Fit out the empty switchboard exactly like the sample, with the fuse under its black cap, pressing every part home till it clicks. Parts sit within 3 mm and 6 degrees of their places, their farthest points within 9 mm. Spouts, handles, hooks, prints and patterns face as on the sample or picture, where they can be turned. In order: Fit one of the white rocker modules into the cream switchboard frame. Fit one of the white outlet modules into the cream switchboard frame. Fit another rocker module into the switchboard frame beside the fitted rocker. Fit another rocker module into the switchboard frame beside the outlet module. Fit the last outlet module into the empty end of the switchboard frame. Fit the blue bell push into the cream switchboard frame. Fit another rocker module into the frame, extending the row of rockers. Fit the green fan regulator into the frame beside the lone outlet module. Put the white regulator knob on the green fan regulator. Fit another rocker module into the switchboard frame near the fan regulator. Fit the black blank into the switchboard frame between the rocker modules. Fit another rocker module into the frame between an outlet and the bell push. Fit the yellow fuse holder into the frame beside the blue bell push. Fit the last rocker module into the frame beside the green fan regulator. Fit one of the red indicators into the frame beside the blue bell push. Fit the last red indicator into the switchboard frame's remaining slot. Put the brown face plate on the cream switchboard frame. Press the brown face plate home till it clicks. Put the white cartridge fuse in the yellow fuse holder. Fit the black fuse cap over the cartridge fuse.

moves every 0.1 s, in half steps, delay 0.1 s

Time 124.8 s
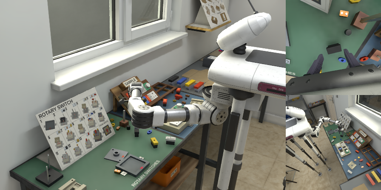C524 R495721637501600503498497600065e500656545

R500514500
hold
hold
hold
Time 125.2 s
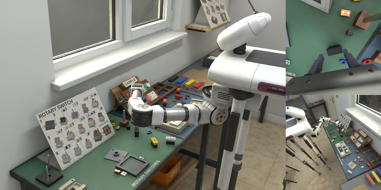C524 R495723637500600500498500600062e500656547

R501508502500498500500
R500518504
R500526504500496500500
R500528504
R499526503
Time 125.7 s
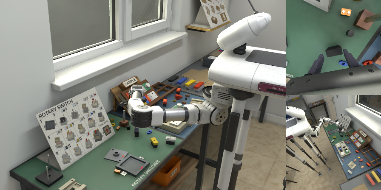C524 R495727638500600500497500600062e499657547

R500522500
hold
hold
R500500500
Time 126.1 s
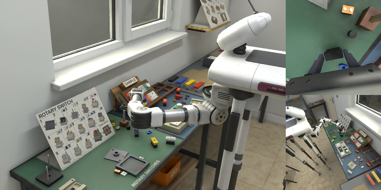C524 R495731638500600500496500600062e499660548

R500500500500500500460
R500500500500500500460
R500500500500500500460
hold
R500500500500500500460
R500500500500500500490
